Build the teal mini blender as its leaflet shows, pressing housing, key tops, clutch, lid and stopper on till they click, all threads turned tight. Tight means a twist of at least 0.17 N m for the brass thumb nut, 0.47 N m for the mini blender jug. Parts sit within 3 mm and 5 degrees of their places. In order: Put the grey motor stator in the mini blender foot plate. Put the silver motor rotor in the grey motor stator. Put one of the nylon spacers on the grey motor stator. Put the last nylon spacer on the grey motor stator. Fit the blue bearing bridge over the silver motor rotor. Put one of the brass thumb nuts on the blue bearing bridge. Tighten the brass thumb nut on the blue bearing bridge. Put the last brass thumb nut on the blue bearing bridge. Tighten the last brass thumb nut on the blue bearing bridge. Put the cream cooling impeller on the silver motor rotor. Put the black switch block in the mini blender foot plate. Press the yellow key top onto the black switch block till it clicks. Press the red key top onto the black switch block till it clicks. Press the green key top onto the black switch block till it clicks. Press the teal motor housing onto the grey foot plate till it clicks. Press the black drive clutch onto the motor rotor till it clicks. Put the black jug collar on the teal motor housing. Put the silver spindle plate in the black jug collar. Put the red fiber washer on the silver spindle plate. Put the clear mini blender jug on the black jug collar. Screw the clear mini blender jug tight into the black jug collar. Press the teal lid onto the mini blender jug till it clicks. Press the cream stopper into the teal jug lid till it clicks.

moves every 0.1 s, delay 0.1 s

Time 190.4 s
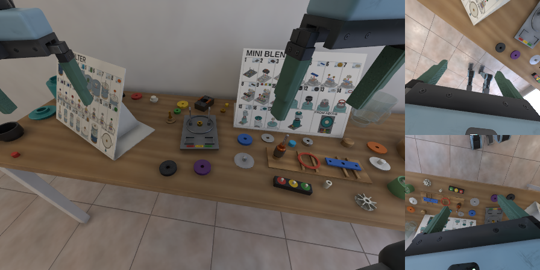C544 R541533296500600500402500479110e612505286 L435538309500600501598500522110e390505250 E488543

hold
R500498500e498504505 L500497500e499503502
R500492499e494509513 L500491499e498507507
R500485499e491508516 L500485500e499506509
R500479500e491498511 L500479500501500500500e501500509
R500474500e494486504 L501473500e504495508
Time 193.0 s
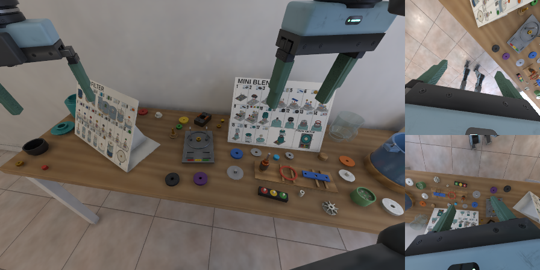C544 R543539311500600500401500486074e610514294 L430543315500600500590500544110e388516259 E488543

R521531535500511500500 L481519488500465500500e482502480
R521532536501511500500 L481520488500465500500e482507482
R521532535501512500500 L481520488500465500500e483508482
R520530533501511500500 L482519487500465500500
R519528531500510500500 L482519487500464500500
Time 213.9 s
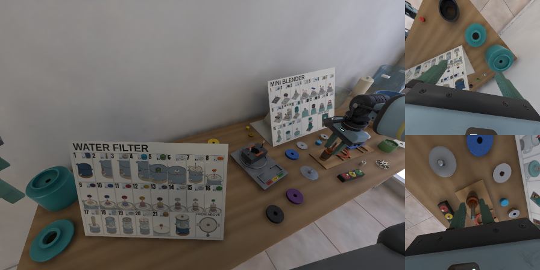C544 R634625358501600501486500599030e630551283 L399576294500600500420500560110e364528226 E488543

hold
R500500500500500500495
hold
R500500500500500500495
hold
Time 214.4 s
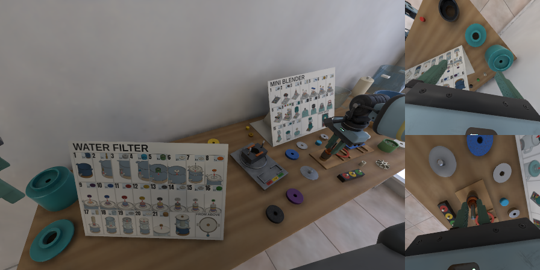C544 R634625358501600501486500599017e630551283 L399576294500600500420500560110e364528226 E488543

R500500500500500500495
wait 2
R500499500
R500492500
R500482500
R499471500
R495465500
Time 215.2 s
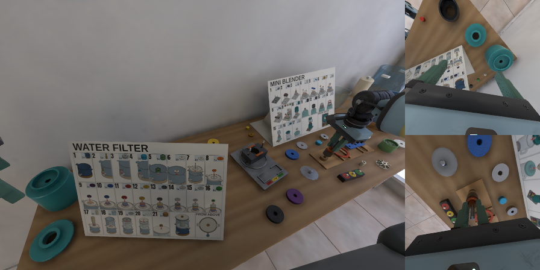C544 R634619358501600501486500599017e631549282 L399576294500600500420500560110e364528226 E488543

R481467500500498500500
R466473500500497500500
R455477500499496500500
R449478500499495500500
R447479500500494500500
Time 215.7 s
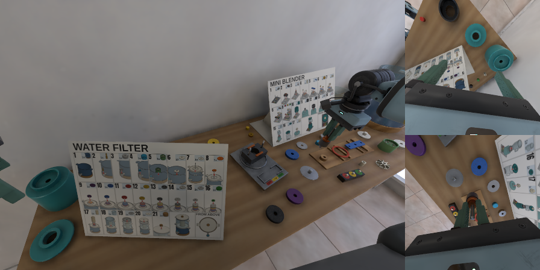C544 R615604358501600500480500598017e631545283 L399576294500600500420500560110e364528226 E488543

R447481499500495500500
R446483499500495500500e487492515
R446484500500495500500e484491517
R446486500500495501500e482492518
R445489500500495501500
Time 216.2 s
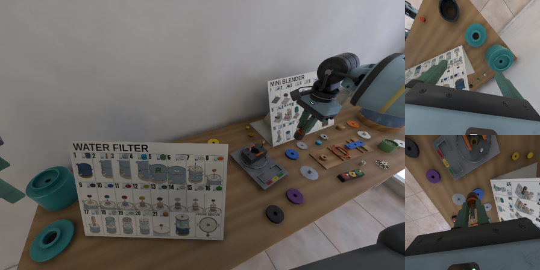C544 R587596358501600501471500596017e624541291 L399576295500600500420500560110e364528226 E488543

R444494500500495500500
R445498500500495500500
R450508500500495500500
R459518500500496500500
R475523500500497500500
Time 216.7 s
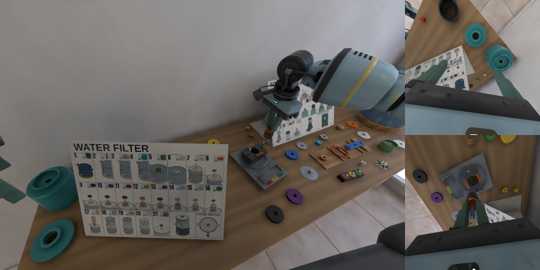C544 R559598358501600501463500593017e611542301 L399576295500600500420500560110e364528226 E488543

R490520500
R499511500
hold
hold
hold
R499506500
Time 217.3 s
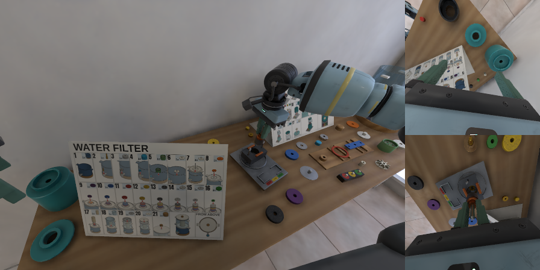C544 R557604358501600501461500592017e609545302 L399576295500600500420500560110e364528226 E488543

R498513500499500501500e499502501
R499514499
R500510500
R500510500
R500514500
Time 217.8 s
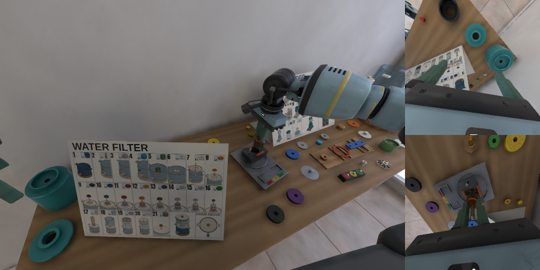C544 R556608358500600500461500592017e609546302 L399575294500600500420500560110e364528226 E488543

R500517500
R500520500
R500521500
R500519500
R500515500
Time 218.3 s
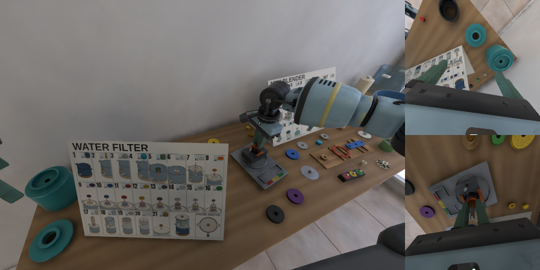C544 R556618358500600500461500592017e608549303 L399575294500600500420500560110e364528226 E488543

R500510500
R500505500
hold
hold
R500501500500500500510
hold
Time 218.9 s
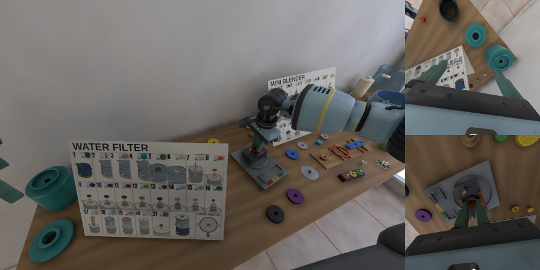C544 R556622358500600500461500592017e607551303 L399575294500600500420500560110e364528226 E488543

hold
hold
hold
hold
hold
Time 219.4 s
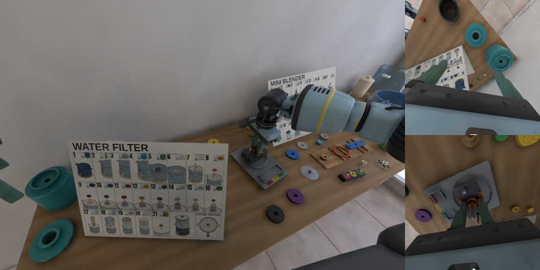C544 R556623358500600500461500592027e607552303 L399575294500600500420500560110e364528226 E488543

hold
hold
hold
R500492500 L500492502500497500460
R500482500 L499484504500493500460
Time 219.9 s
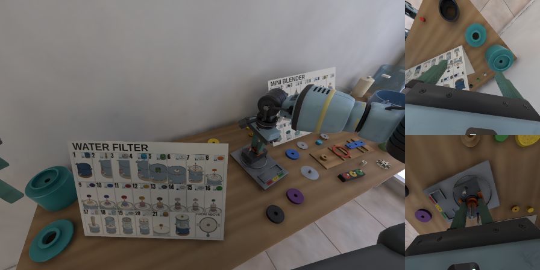C544 R557622358500600500461500592027e608551303 L399575294500600500420500560109e365528226 E488543

R500470500 L498478509499486501460
R501463498 L497479513499479501460
R505464494500499500500 L497485517499474501460e508487514
R510471487 L496493518498471501468e508489514
R520482475499498500500 L497501519498468501500e509493517
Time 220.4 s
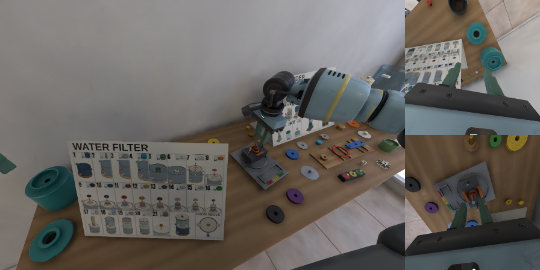C544 R558606356500600501460500592027e612544300 L398566301500600499404500529038e368523233 E488543

R529491464499498500500 L497507521498466501500e509497518
R533497459500498500500 L497508522499465500500
R534499458500498500500 L497509522499466500500
R534503457499497500500 L497510520498469500500
R534505458 L498510518498473500500
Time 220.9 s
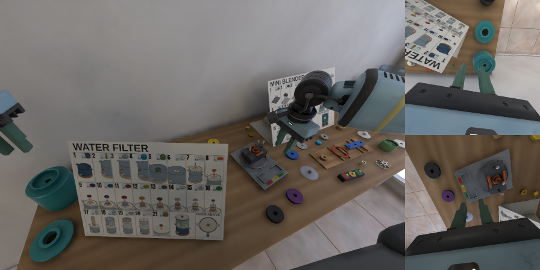C544 R573603336500600500457500590027e632544282 L396570312502600495406500467028e373522243 E488543

R533507459500498500500 L499513515499474500500
R530507461500498500500 L500519513499473499500
R523505470 L501525512499470499500e504506509
R515504482499499500500 L502530513499467499500e504506509
R507503492 L503532514499466499500
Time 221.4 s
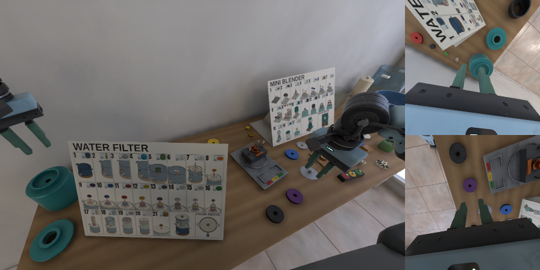C544 R588605317500600501454499589027e643545263 L396579320506600494435500424028e376525249 E488543

L503533514499465498500
L503534513499464498500
R500499500500500500500 L502533513500464498500
L503533513501465498500
L503534514501465498500
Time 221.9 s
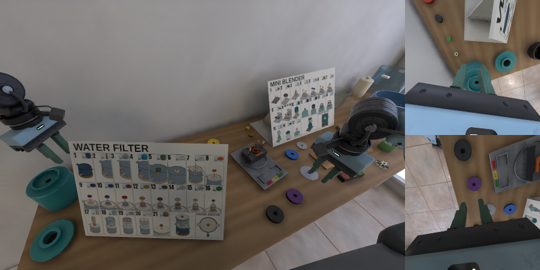C544 R590606316500600500454500589027e643546262 L397598327513599499495500400028e377533253 E488543

L503534514501465497500
L502534514501465497500
L502533514501465498500e505510507
L502533514501465498500e506509507
L501532513502466499500
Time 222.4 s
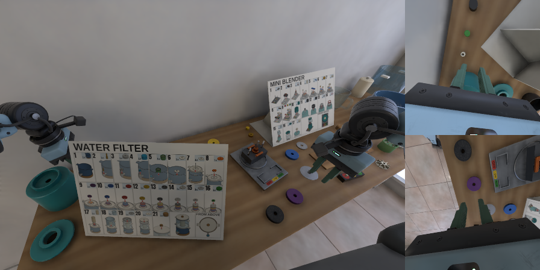C544 R590606316500600500454500589027e644546262 L398614334515599509551500414028e379539256 E488543

L501530512502468499500
L501523509502475499500
L501515506501484499500
L500507503501492500500
L500502501
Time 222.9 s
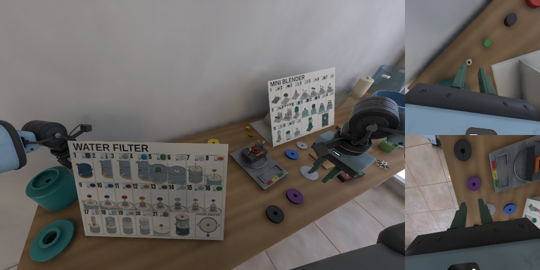C544 R590606316500600500454500589027e643546262 L399628340510598518587500451028e382544260 E488543

L500499500500500500500
hold
L500500500
L499501500
L496504502
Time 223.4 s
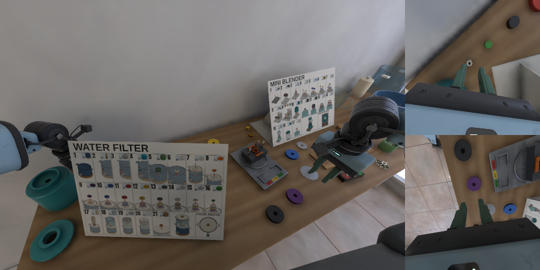C544 R590606316500600500454500589027e643546262 L399628340510598518587500451028e382544260 E488543

L494507505
L496509504
L500511503
L502515503
L503520504
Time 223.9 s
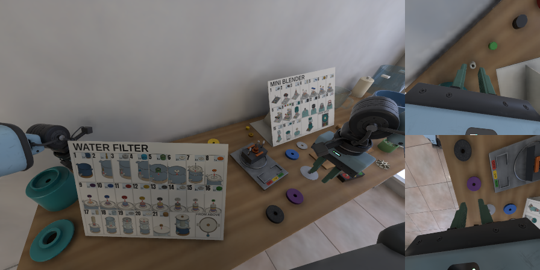C544 R590606316500600500454500589027e643546262 L397632341510598518587500451028e384547262 E488543

L501514503
hold
L500500500
hold
L500500500500500500497
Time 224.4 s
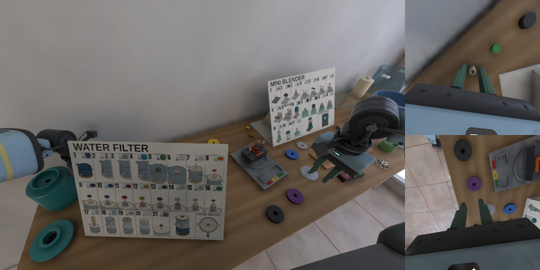C544 R590606316500600500454500589027e643546262 L398637343510598518587500451028e386551264 E488543

hold
hold
L500500500500500500497
hold
L500500500500500500497
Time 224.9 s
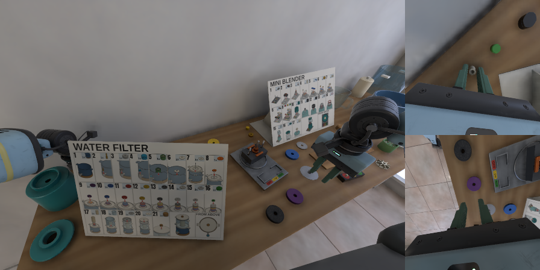C544 R590606316500600500454500589027e643546262 L398637343510598518587500451022e386551264 E488543

hold
L500500500500500500497
hold
L500500500500500500497
hold
L500500500500500500497
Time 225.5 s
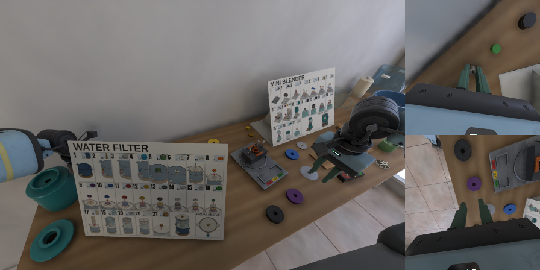C544 R590606316500600500454500589027e643546262 L398637343510598518587500451014e386551264 E488543

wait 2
L499499499500500500497
L499492499
L498482498
L498469495
L497460493500502500500
L499453493500512500500
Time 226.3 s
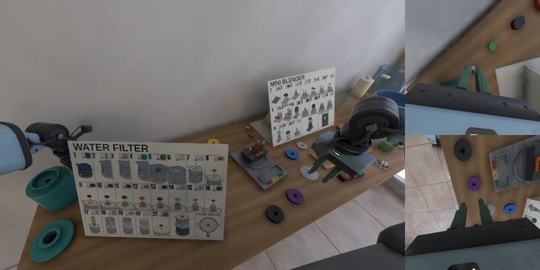C544 R590606316500600500454500589027e643546262 L397628341510598518587500451014e383546261 E488543

L503453493499523500500
L506460495499531500500e499484498
L508469497499535500500
L510476498499536500500
L510478498500536500500
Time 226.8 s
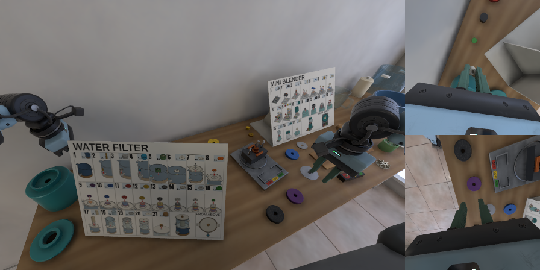C544 R590606316500600500454500589027e643545262 L400605338518598509548500412014e381536258 E488543

L511480497500537500500
L513480497500537500500
L517478497500536500500
L522477498500536501500
L534481501500536501500
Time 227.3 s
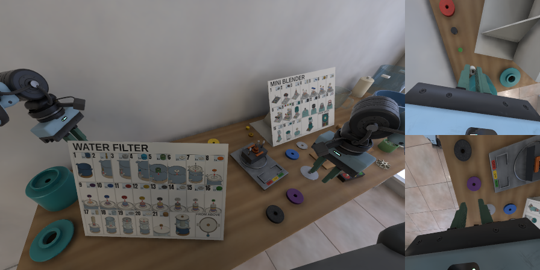C544 R590606316500600500454500589027e644545262 L407595336520598498489500401014e384534261 E488543

L546486503500537500500
L552494504500537500500e530493522
L551500504500536500500e533496523
L548503504500536500500e533502521
L543506504500536500500
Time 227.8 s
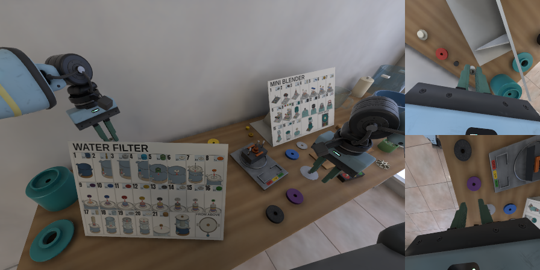C544 R589606316500600500454500589027e643546262 L434591339512598485424500435014e401532274 E488543

L535505503500536500500
L527505502500536500500
L523504503500536499500
L523504502500536499500
L522504502500536500500
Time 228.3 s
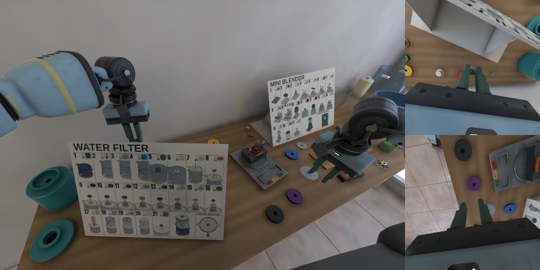C544 R590606316500600500454500589027e643546262 L450593340501598481400500497014e416534282 E488543

L522504502500537500500
L522505503499537500500
L522506503499536500500
L521507503500535500500
L519510503500534500500
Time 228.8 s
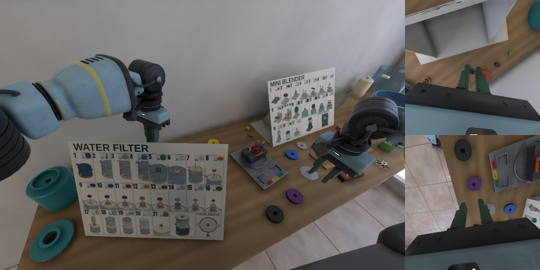C544 R589606316500600500454500589027e643546262 L460596342489598483416500555014e426536285 E488543

L516519502500532500500
L514526501500529500500
L508526500500520500500
L503521499500511500500
L499512499
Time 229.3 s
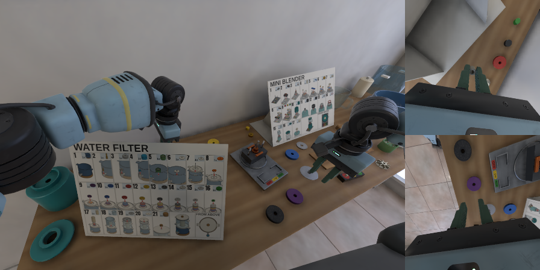C544 R589606316500600500454500589027e643546262 L467607342482598490452500588014e433541286 E488543

L500504500500501500500
hold
hold
hold
L499500500 B500498500
B499496501
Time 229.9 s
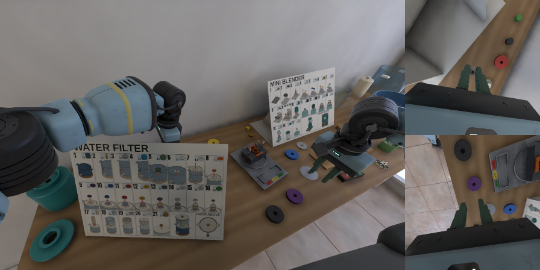C544 R590606316500600500454500589027e643546262 L467609342482598490454500589014e433543286 E488543

B499492502
B499489503
B498486503
B498483504
B498480505
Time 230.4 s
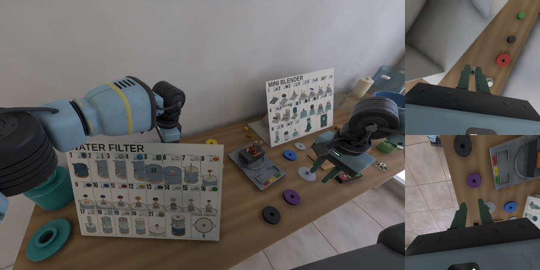C544 R590606316500600500454500589027e645546262 L467609342482598490454500589014e434543286 E488543

B497477505
B497475506
B497473506
B496470507
B496468507
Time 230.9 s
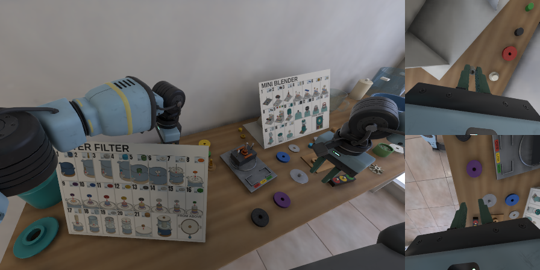C544 R590606316500600500454500589027e643546262 L467609342482598491454500589014e433543286 E488543

B496466508
B496465508
B496463509
B496462509
B495461509
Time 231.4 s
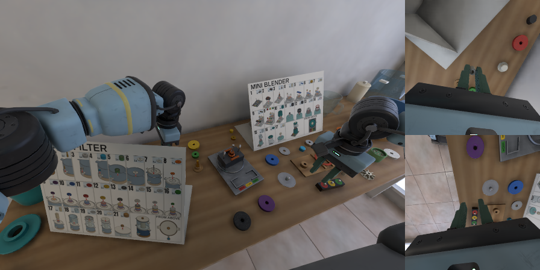C544 R590606316500600500454500589027e646546263 L467609342482598490454500589014e435543286 E488543

B495461509
B495460509
B495460510
B496460510
B496461509
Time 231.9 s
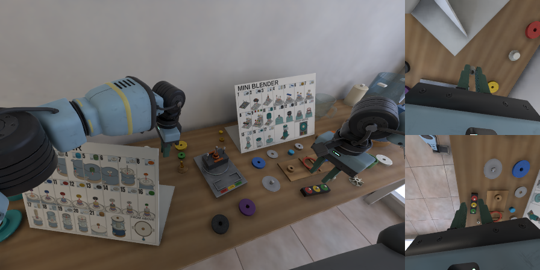C544 R590606316500600500454500589027e643546262 L467609342482598490454500589014e433543286 E488543

B495461508
B495462509
B496463509
B496465508
B496467508
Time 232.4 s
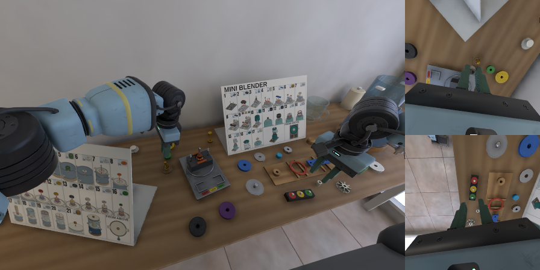C544 R589606316500600500454500589027e645546262 L467609342482598491454500589014e434543286 E488543

B496468508
B496470507
B497472506
B497475506
B497478505
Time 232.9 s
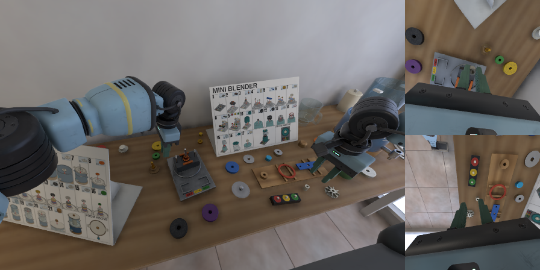C544 R589606316500600500454500589027e643546262 L467609342482598490454500589014e432543286 E488543

B498480504
B498483504
B498486504
B499489503
B499492502
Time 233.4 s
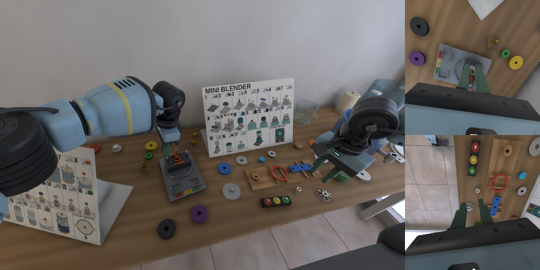C544 R589606316500600500454500589027e644546262 L467609342482598490454500589014e433543286 E488543

B499496501
hold
hold
hold
hold
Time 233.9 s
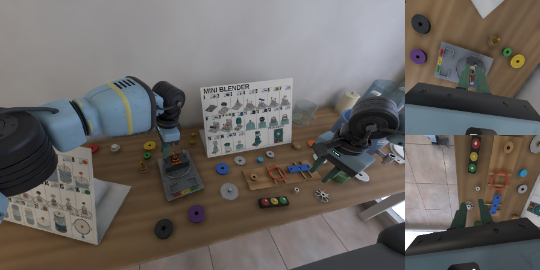C544 R590606316500600500454500589027e644546262 L467609342482598490454500589014e433543286 E488543

hold
L499500502
L497501503
L496501504
L496502504
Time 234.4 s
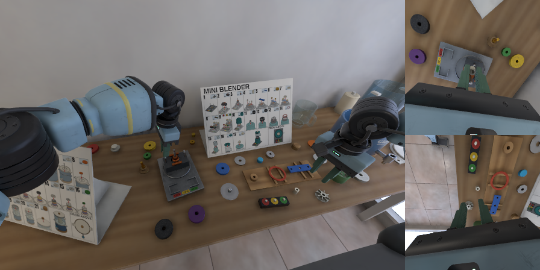C544 R590606316500600500454500589027e643546262 L466609343482598490454500589014e433543286 E488543

L498504502
L499508501
L500511501
L500515500
L500520500
